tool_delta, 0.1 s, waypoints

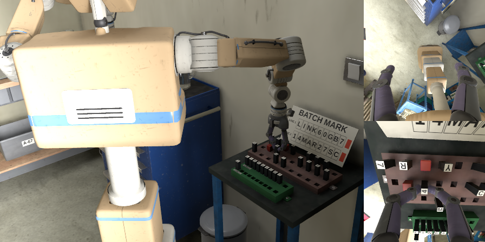R 316 802 1357, 0 100 0, 57 0 -82, 8, tips 0 -12 145, 0 12 146. L -307 471 1490, 0 100 0, 100 0 -9, 126, tips 0 75 146, 0 -74 147. Base. Camera 859, -3 44 90, 100 8 0

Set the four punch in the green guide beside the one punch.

R500500463500500500492t500518491i500470484 L500500500500500500500 B500500500
